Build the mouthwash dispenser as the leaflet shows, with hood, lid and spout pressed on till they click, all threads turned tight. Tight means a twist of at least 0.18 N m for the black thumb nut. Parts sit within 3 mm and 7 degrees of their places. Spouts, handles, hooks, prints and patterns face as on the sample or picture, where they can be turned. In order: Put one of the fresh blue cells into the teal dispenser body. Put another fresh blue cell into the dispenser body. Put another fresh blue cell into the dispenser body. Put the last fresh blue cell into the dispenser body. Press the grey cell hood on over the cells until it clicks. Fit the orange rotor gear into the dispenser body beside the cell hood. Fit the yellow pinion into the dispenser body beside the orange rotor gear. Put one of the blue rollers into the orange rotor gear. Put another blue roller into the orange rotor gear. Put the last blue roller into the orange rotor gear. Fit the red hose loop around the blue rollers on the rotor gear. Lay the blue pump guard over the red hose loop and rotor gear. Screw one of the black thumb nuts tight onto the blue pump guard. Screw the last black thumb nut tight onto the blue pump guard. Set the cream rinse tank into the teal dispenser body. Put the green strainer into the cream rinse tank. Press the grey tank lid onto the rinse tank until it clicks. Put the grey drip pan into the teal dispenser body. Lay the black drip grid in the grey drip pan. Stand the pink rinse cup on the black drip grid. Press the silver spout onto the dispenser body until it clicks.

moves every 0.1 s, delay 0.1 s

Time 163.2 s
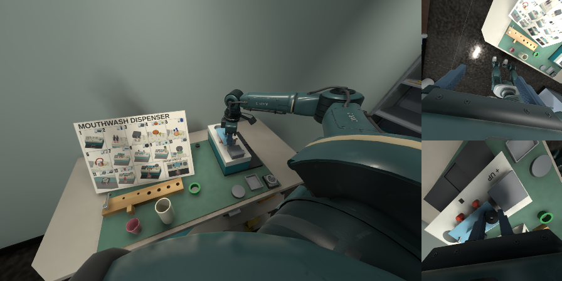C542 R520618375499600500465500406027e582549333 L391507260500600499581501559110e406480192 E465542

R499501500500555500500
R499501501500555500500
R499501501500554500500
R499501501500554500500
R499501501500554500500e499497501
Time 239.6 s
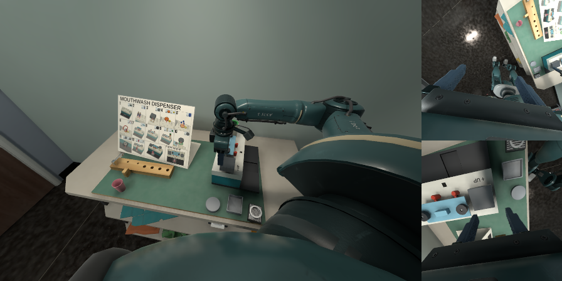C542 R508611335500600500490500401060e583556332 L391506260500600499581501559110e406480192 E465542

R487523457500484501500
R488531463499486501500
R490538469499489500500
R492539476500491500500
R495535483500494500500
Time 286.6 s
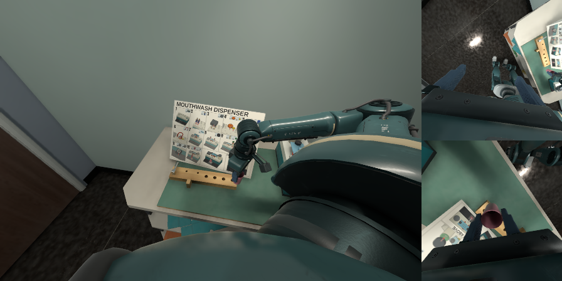C542 R531619329499600500436500423041e603546316 L391507260500600499581501559110e406481192 E465542

R548482510500505500500
R549481509500505500500e521465458
R549481510500504500500e518471457
R549482510500504500500
R549483509500505499500
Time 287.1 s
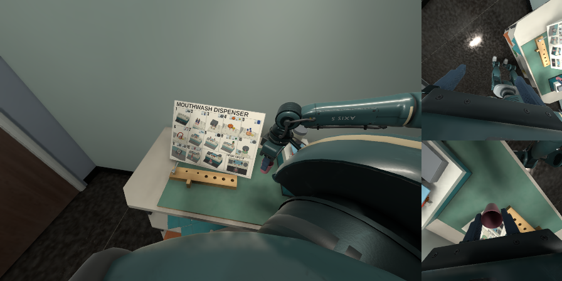C542 R555610335499600501431499428041e614530297 L391507260500600499581501559110e406481192 E465542

R549483510500505499500
R549483510500504500500
R549485510500504500500
R550488510500504499500e502496480
R551495510500504499500
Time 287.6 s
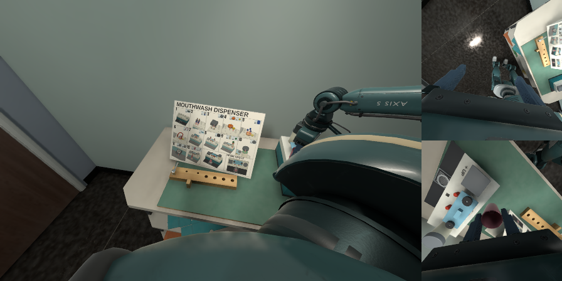C542 R582601341499600501425500434041e617520279 L391507260500600499581501559110e406481192 E465542

R551501510500505500500
R552504511500505500500
R551507510500504499500
R548515509500504499500e502510506
R545524509500504500500e502514512
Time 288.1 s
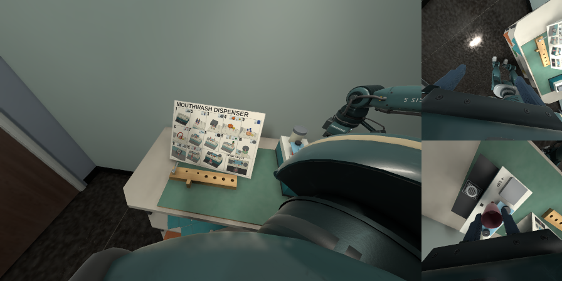C542 R613604347499600500419499442041e618522277 L391507260500600499581501559110e406481192 E465542

R541531509500504500500e502517515
R536536507500503499500
R522543505500502499500
R509548502
R502543501
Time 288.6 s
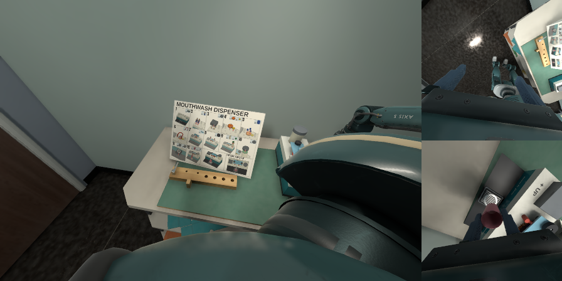C542 R629626351499600500416499446041e618531287 L391507260500600499581501559110e406481192 E465542

R501533500
R500518500
hold
hold
hold
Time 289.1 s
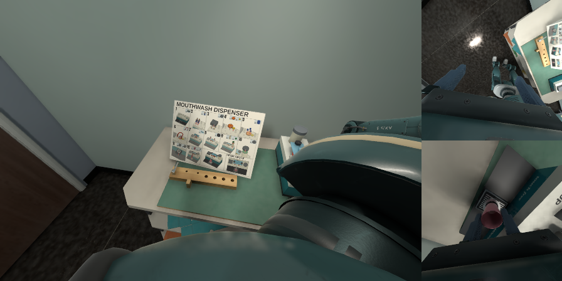C542 R629635351499600500416499446041e617535292 L391507260500600499581501559110e406481192 E465542

R500502500
R500505500
R500506500501500500500
R500506500
R500507500
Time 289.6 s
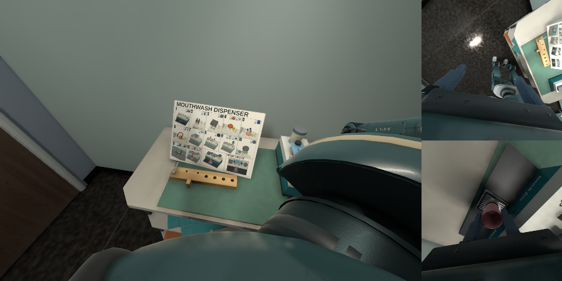C542 R629637351499600501416500446041e617535292 L391507260500600499581501559110e406481192 E465542

R500508500
hold
R500502500
R500500500
hold
R500500500500500500509
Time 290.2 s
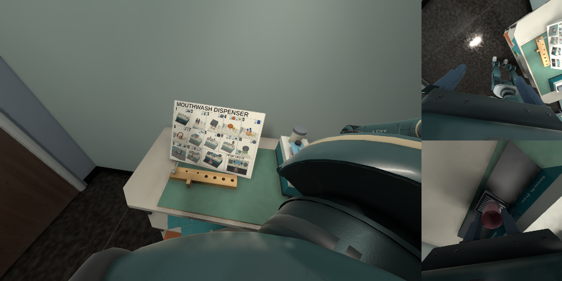C542 R629639351499600501416500446041e616536294 L391507260500600499581501559110e406481192 E465542

hold
hold
hold
R500498500
R500487500
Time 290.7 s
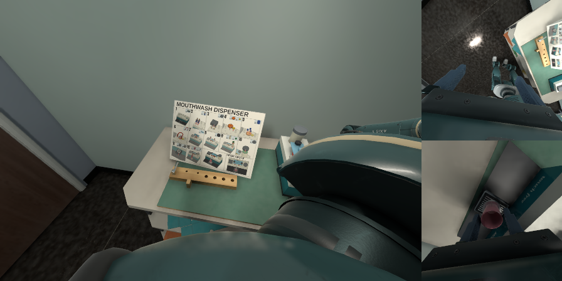C542 R629639351499600501416500446050e616536293 L391507260500600499581501559110e406481192 E465542

R499473500e504491485
R495462500e505489480
R489456500500501500500
R477458500500503500500
R466464500499505500500
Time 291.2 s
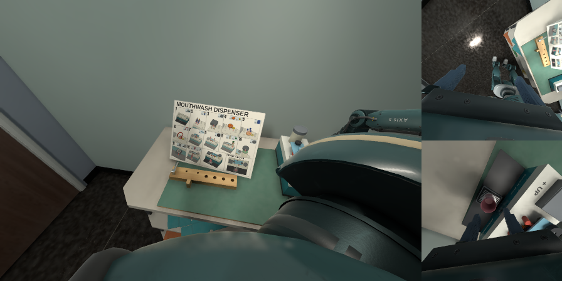C542 R623619351499600501415500447050e618528284 L391507260500600499581501559110e406480192 E465542

R458473500499505500500
R454482501500505500500e499493497
R450489501500506501500e499498502
R448495501500506501500e498500509
R447498500499506500500e498502513
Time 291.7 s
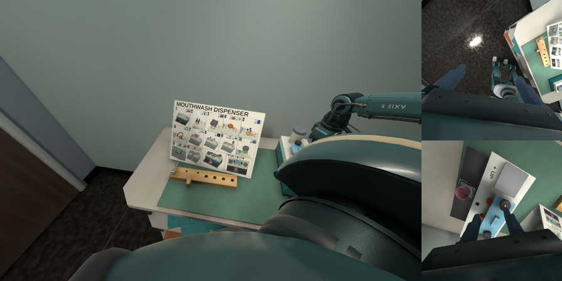C542 R600609350500600501410500456050e618524282 L391507260500600499581501559110e406480192 E465542

R447498500499507500500e497505517
R448499500500507501500e496508519
R448500500500506501500e496511521
R448500501500506500500
R448500501500507500500
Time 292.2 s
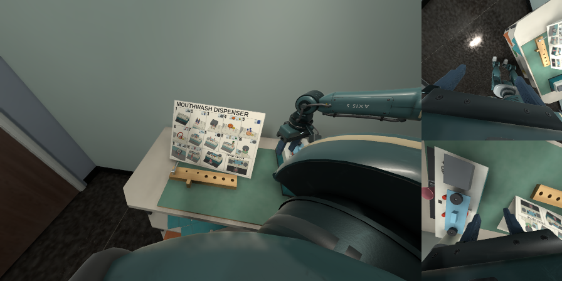C542 R571608350500600501406500467050e616527292 L391507260500600499581501559110e406481192 E465542

R449503500500507500500
R448505500500506501500
R448507500500506501500
R448508501500506500500
R448510501500506500500
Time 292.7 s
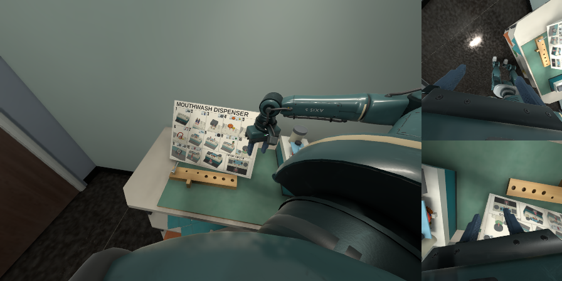C542 R539611349500600501402500479050e605543314 L391507260500600499581501559110e406481192 E465542

R450512501500507500500
R449513500500507500500
R449513500500506500500e460526529
R450513500500506501500
R449513501500506501500
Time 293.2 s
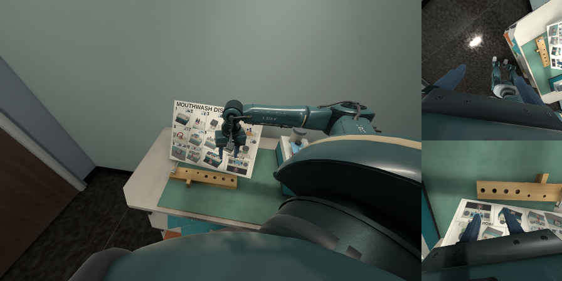C542 R514617349500600500400500491050e589557328 L391507260500600499581501559110e406480192 E465542

R450513500500506500500
R451513500500506500500
R450514500501505500500
R450515500501505500500
R450515501500506501500
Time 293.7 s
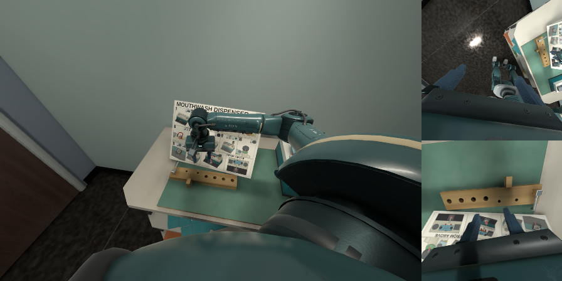C542 R483626348500600500400500503050e557570337 L391507260500600499581501559110e406480192 E465542

R450515501500506501500
R449514500501506501500
R451514500501506501500
R463516501500504500500
R476517501500503500500
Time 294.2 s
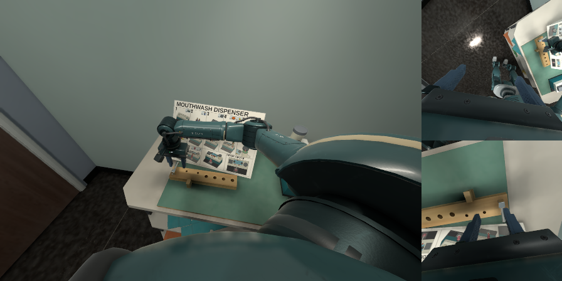C542 R459633348500600500401500513050e535575336 L391507260500600499581501559110e406480192 E465542

R488510501
R497503500
hold
hold
R500511500500500500497
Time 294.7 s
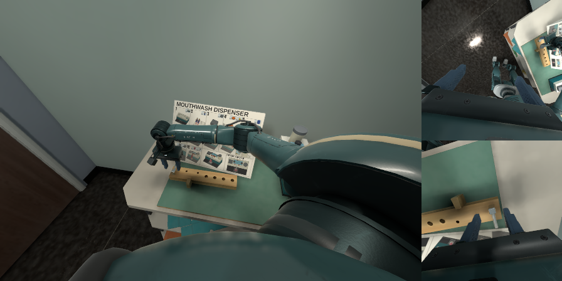C542 R454637348500600500401500515050e528576334 L391507260500600499581501559110e406480192 E465542

R499522500500500500496
R500522500500500500497
R500516501
R500509500500500501497
hold
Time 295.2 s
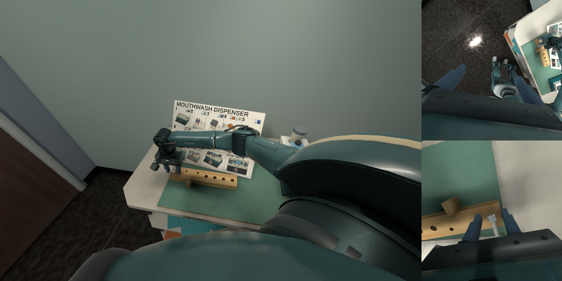C542 R454646348499600499401499515041e527580332 L391507260500600499581501559110e406480192 E465542

R500500500500500500497
hold
R500499500500500500497
hold
R500500500500500500465
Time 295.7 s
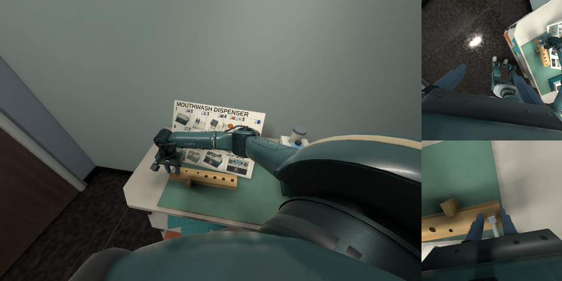C542 R454646348499600499401499515035e527580332 L391507260500600499581501559110e406480192 E465542

hold
R500500500
hold
hold
R500496500
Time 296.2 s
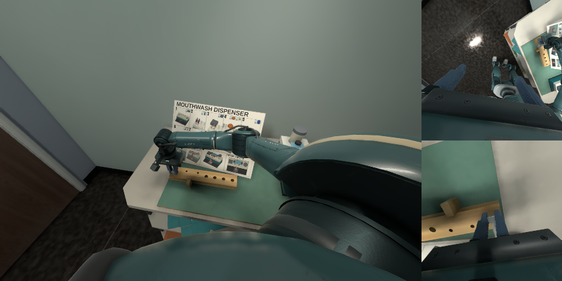C542 R454646348499600499401499515016e527580332 L391507260500600499581501559110e406480192 E465542

R500491500
R500486500
R501483500
R508480500500502500500
R519479500500506500500
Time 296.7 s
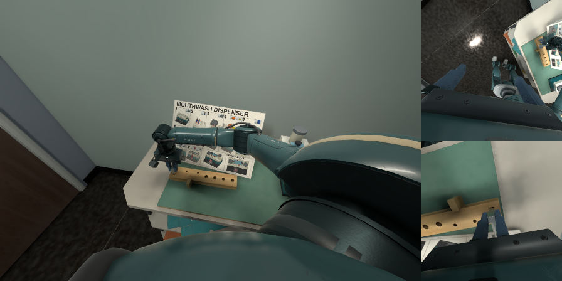C542 R454639348499600500401499516015e528578333 L391507260500600499581501559110e406480192 E465542

R533480501500510500500
R543482501500512500500
R548482500499514499500
R549482500499514499500
R548482501499514500500
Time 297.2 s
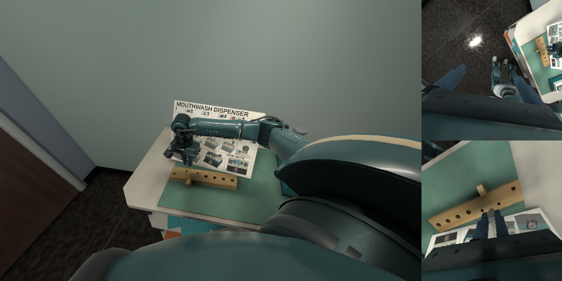C542 R475628349499600500407499536015e548574336 L391507260500600499581501559110e406481192 E465542

R548481500499514500500
R548482500500514499500
R549482501500514499500
R548482501499514500500
R548482501499514500500
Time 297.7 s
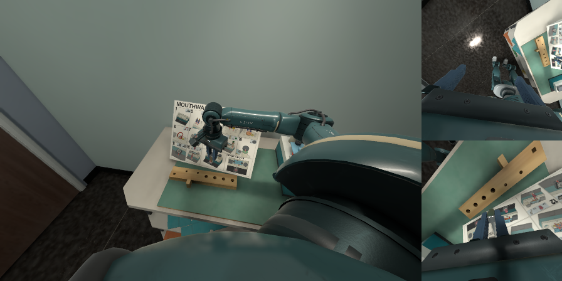C542 R505617350499600500422499562015e579564332 L391507260500600499581501559110e406481192 E465542

R549483500500514500500
R549483500500515500500
R550484501499515499500
R550486501499514499500
R550487501500514500500
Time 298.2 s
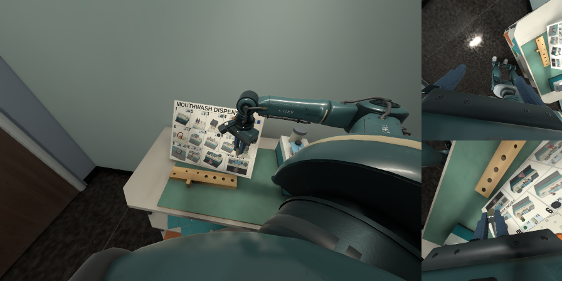C542 R530609351499600500440500580015e597551322 L391507260500600499581501559110e406481192 E465542

R550489501500515500500
R551492501500515500500
R551494501500515500500e517471466
R552495501500515500500e514477467
R552496501500515500500e510477469
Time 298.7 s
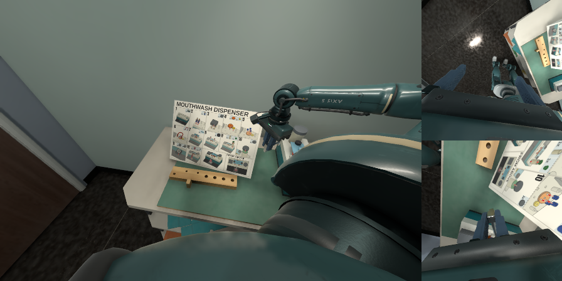C542 R561604352499600500468499595015e613530299 L391507260500600499581501559110e406481192 E465542

R552497501500515499500e507480473
R552498501500515499500
R551500501500515500500
R552502500500515500500
R552504501500515499500
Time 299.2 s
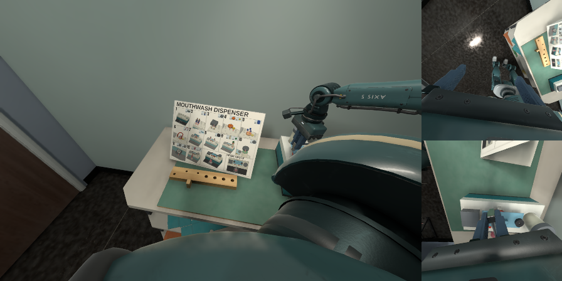C542 R590604353499600501496499600015e616521287 L391507260500600499581501559110e406481192 E465542

R551505501500515499500
R545514501500514500500e502505497
R538527501500511500500
R525533500500507499500
R514532500500504499500
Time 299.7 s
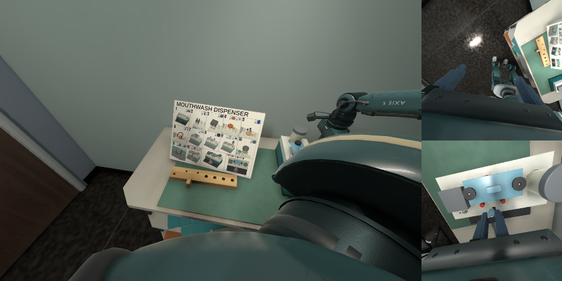C542 R612612354499600500518500598015e616523286 L391507260500600499581501559110e406481192 E465542

R505520500
R501508500
hold
hold
R500502500
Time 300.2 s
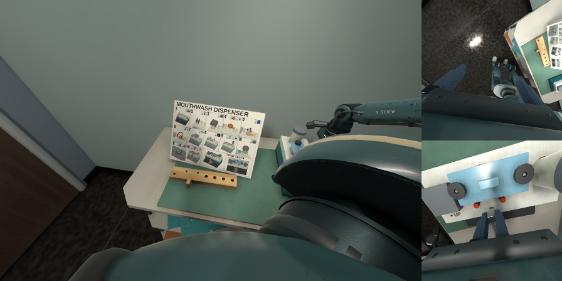C542 R614620354500600501521500598015e616525289 L391507260500600499581501559110e406480192 E465542

R500504500
R499506501
R499507501
hold
hold
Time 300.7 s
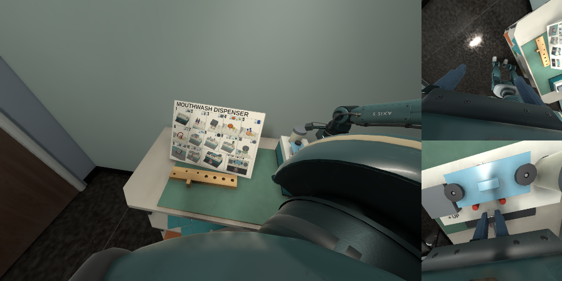C542 R614622354500600501521499598015e616526291 L391507260500600499581501559110e406480192 E465542

hold
R500497499
R500493499
R500493500
hold
hold
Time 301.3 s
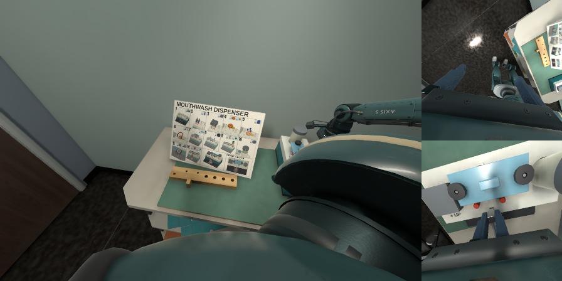C542 R614620354500600500521500598015e616525289 L391507260500600499581501559110e406480192 E465542

hold
R500502500
R500504500501501501500
R500506500
R500507500
R500505500
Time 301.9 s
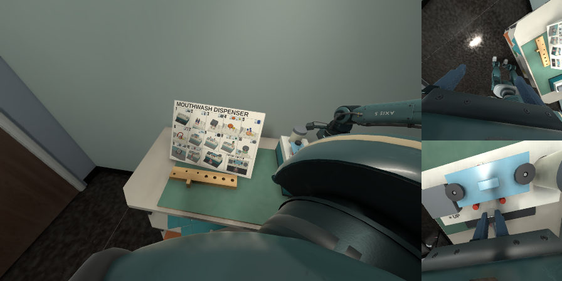C542 R614622354499600501521499598016e616526290 L391507260500600499581501559110e406480192 E465542

hold
hold
hold
R500497500
R500493500
R500493500
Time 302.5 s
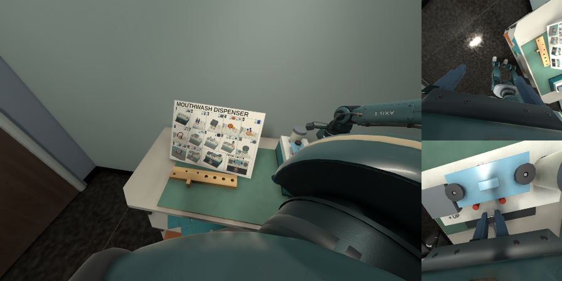C542 R614620354499600501521499598015e616525289 L391507260500600499581501559110e406480192 E465542

hold
hold
hold
R501501501
R501502501499500500500
R500503501
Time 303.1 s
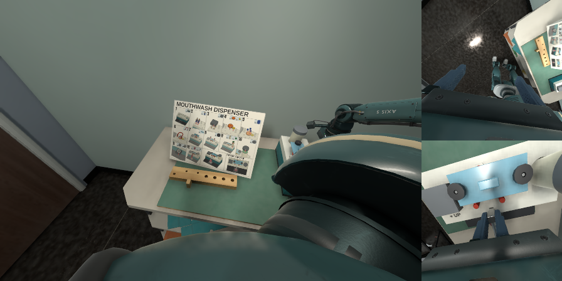C542 R614620354499600501521499598015e616525290 L391507260500600499581501559110e406480192 E465542

R500503500e501504500
R500505500
R500506500
R500505500
hold
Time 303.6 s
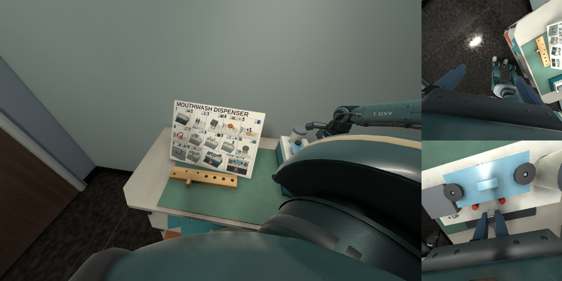C542 R614622354499600500521500598015e616527290 L391507260500600499581501559110e406480192 E465542

hold
hold
R500506501
R500512501
R500515501
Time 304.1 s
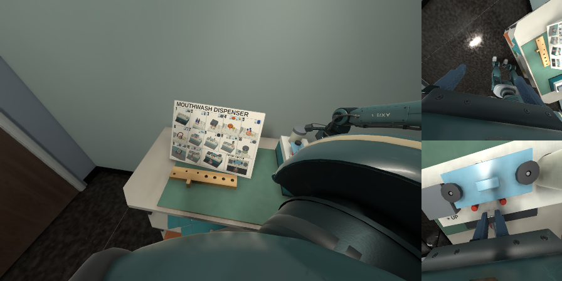C542 R614624354499600500521500598015e616527291 L391507260500600499581501559110e406481192 E465542

R500516501
R500518501
R500523501
R500524501
hold
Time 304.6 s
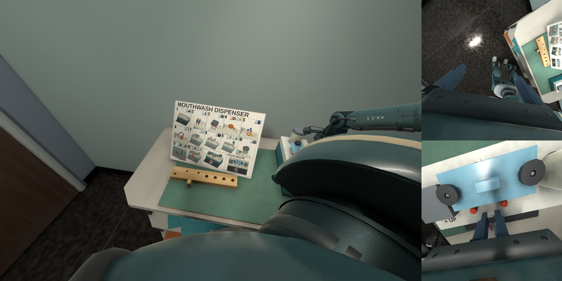C542 R615626355500600501522499598016e616529295 L391507261500600500581500559110e407481194 E465542

hold
hold
R500515501
R500507501
R500502501
R500499501
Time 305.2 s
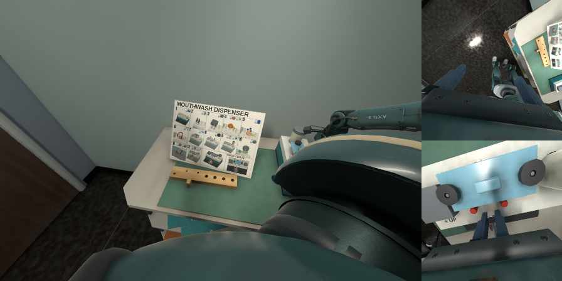C542 R614626354500600501522500598016e616527292 L391507260500600499581501559110e406480192 E465542

R500498501
hold
hold
R500498501500499502510
R500498501500499502508
R500498501500500501500
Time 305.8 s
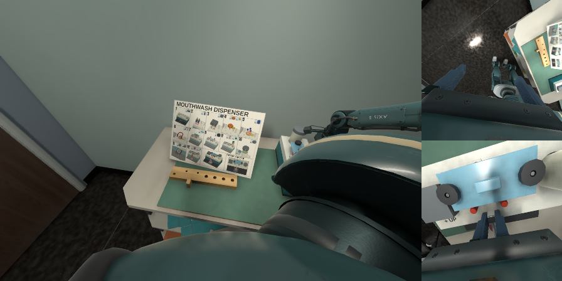C542 R614626354499600501521500598020e615527292 L391507260500600499581501559110e406480192 E465542

hold
R500494500
R500482500e503498490
R495472494e503490483
R488467484e502482476
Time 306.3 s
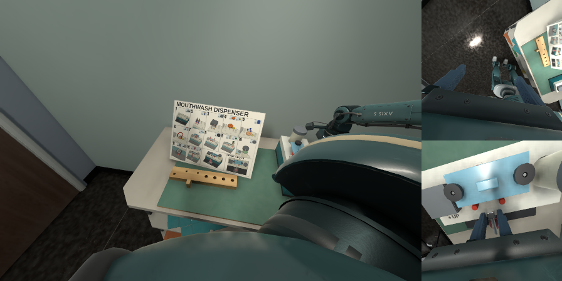C542 R614620354498600501521500598023e616527290 L391507260500600499581501559110e406481192 E465542

R481467476
R477469472
R476472471500500499500
R475472469e495481470
R476480471499500500500e496486473
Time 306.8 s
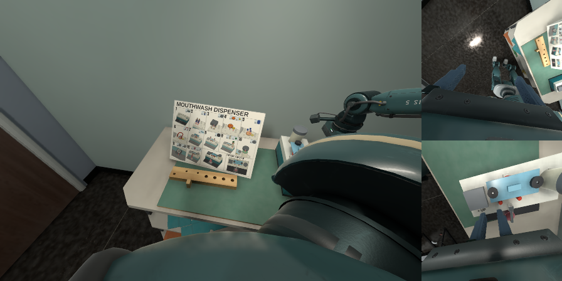C542 R601601338500600501521499598023e615512271 L391507260500600499581501559110e406480192 E465542

R480492477
R487499484
R494501493
hold
hold
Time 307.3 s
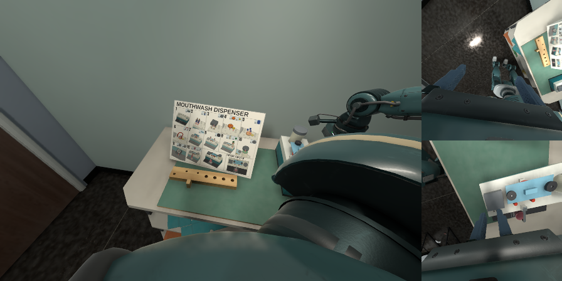C542 R595599330500600500521500598023e614510266 L391507260500600499581501559110e406480192 E465542

hold
hold
hold
hold
hold
